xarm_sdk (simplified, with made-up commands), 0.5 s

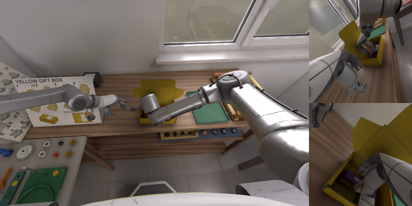R 589 -16 63, 0 -9 -100, 100 -5 0, 36, tips 14 25 135, 25 76 136, 7 77 135, -11 77 131. L 543 168 133, 8 -11 -99, -57 81 -14, 49, tips 13 -18 134, 25 -83 135, 7 -83 135, -11 -84 131. Base. Camera 133 -4 702, 62 -5 -78, -8 -100 0
right.set_servo_cartesian([588.7, -16.3, 62.9, 179.9, 5.1, 87.0])
right.set_gripper_position(294)
right.move_thumb(14.3, 24.7, 134.5)
right.move_index(24.5, 76.4, 135.6)
right.move_middle(6.8, 77.1, 135.4)
right.move_ring(-11.2, 77.2, 131.3)
left.set_servo_cartesian([542.6, 167.5, 133.1, -172.1, -0.1, -144.6])
left.set_gripper_position(399)
left.move_thumb(13.3, -18.4, 134.1)
left.move_index(24.9, -83.2, 135.5)
left.move_middle(6.7, -83.3, 135.3)
left.move_ring(-11.1, -83.7, 131.1)
base.move(0.0, 0.0, 0.0)

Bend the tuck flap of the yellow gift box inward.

right.set_servo_cartesian([581.1, -30.3, 111.1, 177.6, 3.6, 88.0])
right.set_gripper_position(309)
right.move_thumb(14.3, 24.5, 134.7)
right.move_index(24.5, 77.4, 135.6)
right.move_middle(6.8, 77.5, 135.4)
right.move_ring(-11.2, 77.7, 131.3)
left.set_servo_cartesian([542.3, 167.8, 133.3, -172.1, 0.0, -144.6])
left.move_thumb(13.4, -18.9, 134.0)
left.move_ring(-11.1, -83.1, 131.1)
